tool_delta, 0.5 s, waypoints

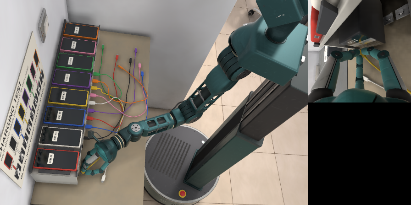R -76 1183 322, -66 54 -52, 42 84 33, 7, tips 0 -8 149, 12 7 151, -12 7 151. Base. Camera 1228, 15 87 47, 99 -17 0

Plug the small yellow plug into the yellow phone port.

R485477451512509504493t500500500i493496497m507496497 B500500500
